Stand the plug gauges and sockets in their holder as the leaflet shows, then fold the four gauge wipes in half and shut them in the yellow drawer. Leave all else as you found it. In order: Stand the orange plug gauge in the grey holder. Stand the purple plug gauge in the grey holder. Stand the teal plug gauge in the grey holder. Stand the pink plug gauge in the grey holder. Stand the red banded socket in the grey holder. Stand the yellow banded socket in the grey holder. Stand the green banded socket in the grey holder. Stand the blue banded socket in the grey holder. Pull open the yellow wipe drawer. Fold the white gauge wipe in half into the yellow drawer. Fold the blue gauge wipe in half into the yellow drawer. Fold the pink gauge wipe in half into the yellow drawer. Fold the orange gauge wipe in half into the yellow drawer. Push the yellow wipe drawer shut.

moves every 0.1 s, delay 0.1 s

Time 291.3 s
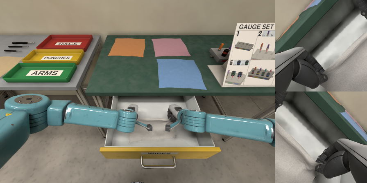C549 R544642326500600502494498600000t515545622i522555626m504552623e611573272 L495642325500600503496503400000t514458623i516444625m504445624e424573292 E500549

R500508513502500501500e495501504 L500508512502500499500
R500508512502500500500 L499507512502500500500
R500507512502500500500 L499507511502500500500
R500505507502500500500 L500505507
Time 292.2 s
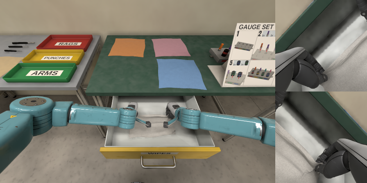C549 R544646332500600506494494600000t515545622i522555626m504551623e608574274 L495646331500600506496506400000t514458623i516444625m504445624e425575291 E500549

R500501504504500500500t501491501i499504499m500509501 L500501504504500500500t501507501i503498500m500493501
R500501504505500500500t500491502i499502500m500505502 L500501504504500500500i503497501m500496501
R500501505505500500500t498485502i500506499m500511502 L500501504504500499500t500514502i503490501m500490501
R500501504504500501500t499492501i500504500m500505501 L500501504504500499500t500507501i502495500m500497500
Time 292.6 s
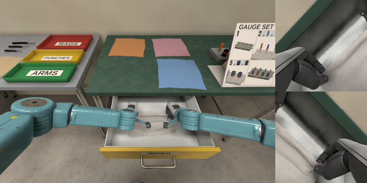C549 R544646334500599512494488599005t516538624i521558625m504557625e608576273 L495646333500599512496512401008t515463624i520442625m504441625e426576291 E500549

R500500504504500501500t500491500i500507500m500508500 L500500504504500500500t500508501i501493500m500494500
R500500504504500500500t500491500i500509500m500509500 L500500504504500500500t500508500i500493500m500493500
R500500504503500500500 L500500504504500500500t500507500
R500500504503500500500 L500500505503500500500
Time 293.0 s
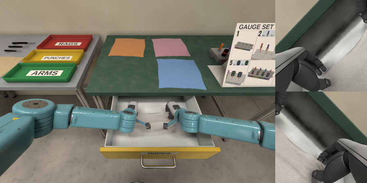C549 R544646336499598518494482598026t515526624i521567625m504568625e607577272 L495646335501598517496517402027t515474625i521432625m504432625e426577290 E500549

R500500505503500500500 L500500505503500500500e502498502
R500500505 L500500504
R500499504502500500500 L500499504502500500500
R500499504502500500500 L500499504502500500500
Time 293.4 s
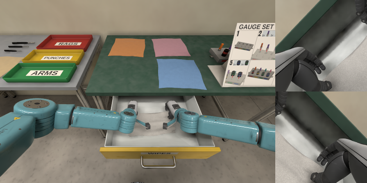C549 R544646338499598521494479598032t515523624i521570625m504570625e607577272 L495646337501598521496521402032t515477624i521430625m504430625e426576291 E500549

L500500503502500500500
R500500501501500500500
hold
hold
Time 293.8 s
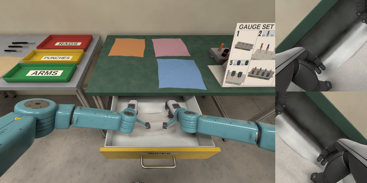C549 R544646339499597523494477597032t515523624i521570625m504570625e607578272 L495646338501597523496523403032t515477624i521430625m504430625e427576291 E500549

R500493498499500500500 L499493497499500500500
R500487495498500500500 L499487495498500500500
R500483494498500500500e507489502 L500483494498500500500
R500483493498500500500e507488503 L501482494498500500500
